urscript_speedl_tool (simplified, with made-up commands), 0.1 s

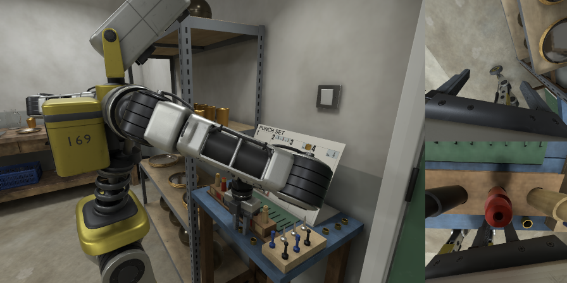R 87 475 602, -1 100 0, 71 0 -70, 28. L -454 338 1020, 0 100 0, 100 0 -8, 110. Base. Camera 482, 0 28 96, 100 2 0

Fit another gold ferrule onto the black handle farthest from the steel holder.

right: speedl(in_tool([0.000, 0.000, 0.000, 0.00, 0.00, 0.00]), a=5)
right: rq_move(255)
left: speedl(in_tool([0.000, 0.000, 0.000, 0.00, 0.00, 0.00]), a=5)
left: rq_move(0)
set_base([0.000, 0.000, 0.00])
